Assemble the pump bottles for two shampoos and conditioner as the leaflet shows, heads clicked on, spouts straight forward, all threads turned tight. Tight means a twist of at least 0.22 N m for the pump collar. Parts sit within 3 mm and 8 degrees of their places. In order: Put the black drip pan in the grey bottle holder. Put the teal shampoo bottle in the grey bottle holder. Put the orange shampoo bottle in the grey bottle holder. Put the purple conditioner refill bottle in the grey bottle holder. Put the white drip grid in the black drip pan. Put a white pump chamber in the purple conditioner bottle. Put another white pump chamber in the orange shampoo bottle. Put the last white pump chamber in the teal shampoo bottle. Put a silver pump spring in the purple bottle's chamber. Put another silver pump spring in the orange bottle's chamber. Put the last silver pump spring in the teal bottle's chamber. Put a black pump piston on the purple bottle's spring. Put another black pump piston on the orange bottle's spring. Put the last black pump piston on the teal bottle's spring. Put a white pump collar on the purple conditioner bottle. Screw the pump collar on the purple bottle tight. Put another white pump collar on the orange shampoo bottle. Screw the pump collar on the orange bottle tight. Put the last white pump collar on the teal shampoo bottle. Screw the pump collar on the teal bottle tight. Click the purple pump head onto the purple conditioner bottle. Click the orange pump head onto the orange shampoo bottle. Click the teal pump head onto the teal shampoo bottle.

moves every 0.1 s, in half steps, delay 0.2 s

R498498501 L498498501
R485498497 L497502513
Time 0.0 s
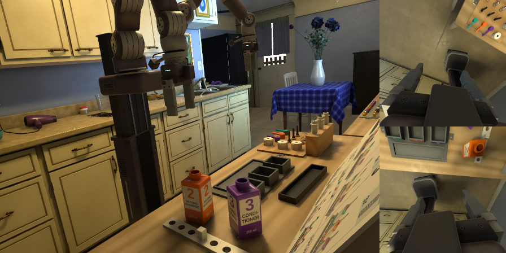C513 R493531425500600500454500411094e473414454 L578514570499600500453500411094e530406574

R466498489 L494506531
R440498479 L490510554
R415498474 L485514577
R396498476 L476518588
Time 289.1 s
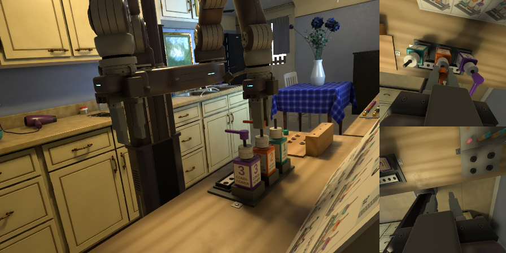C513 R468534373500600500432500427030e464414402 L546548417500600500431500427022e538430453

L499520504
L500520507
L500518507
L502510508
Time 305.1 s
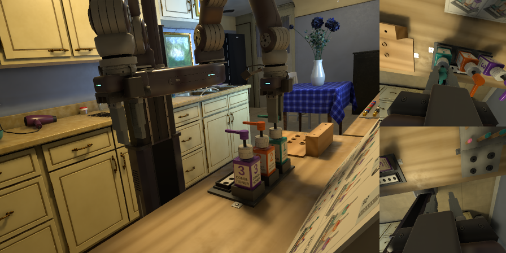C513 R468534372500600500432500427030e464414402 L561549434498600502431500427022e548430463

L499500504500500500512
hold
hold
hold
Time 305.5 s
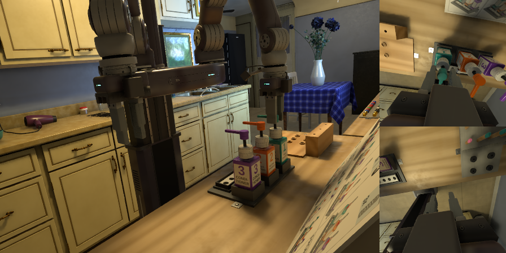C513 R468534372500600500432500427030e464414402 L561549434498600502431500427034e548430463

hold
L499482504
L501462506
L507440517
L516428533
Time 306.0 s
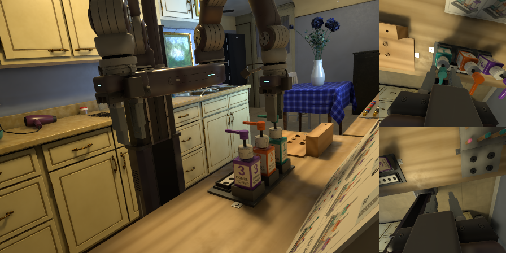C513 R468534372500600500432500427030e464414402 L561545434498600502431500427034e547427465

L528432554
L540448572498500499516
L548466582
L550482586501500498500
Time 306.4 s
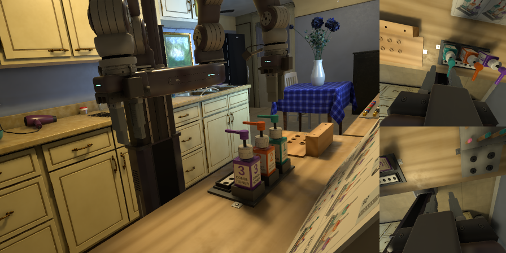C513 R468534373500600500432500427030e464414402 L567532444498600500431499427039e547416477

L547492586
L543500578501498498500
L530512555
L516520530
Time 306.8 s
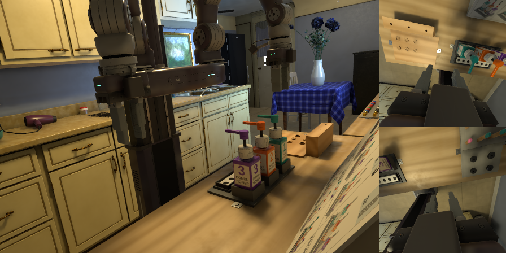C513 R468534373500600500432500427030e464414402 L577529461499600499431499427050e551413487

L505514513501500498500
L501504506
hold
hold
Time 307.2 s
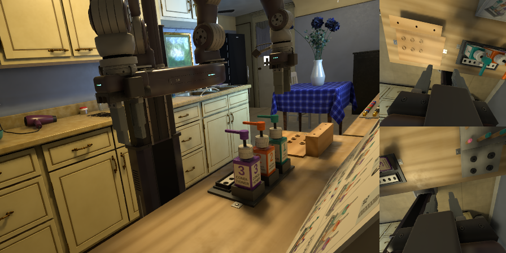C513 R468534373500600500432500427030e464414402 L579532465499600499432499427050e553414488

hold
hold
hold
hold
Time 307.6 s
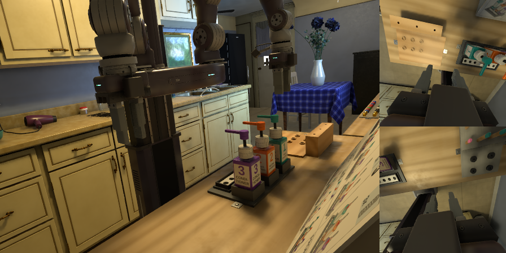C513 R468534373500600500432500427030e464414402 L579532465499600500432499427050e553414488

hold
hold
hold
hold
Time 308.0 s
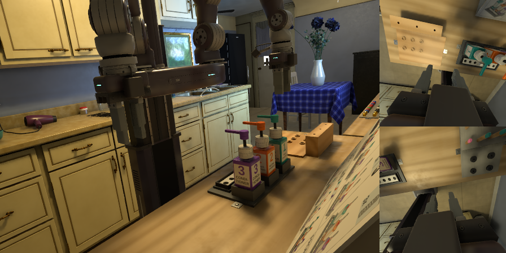C513 R468534373500600500432500427030e464414402 L579532465499600500432499427050e553414488

hold
hold
hold
hold
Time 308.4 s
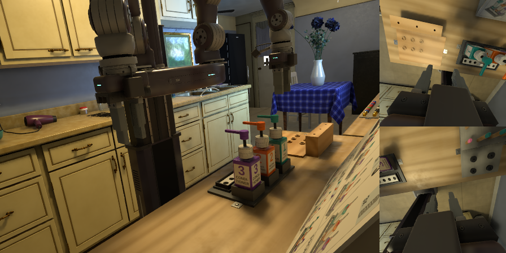C513 R468534373500600500432500427030e464414402 L579532465499600500432499427050e553414488

done
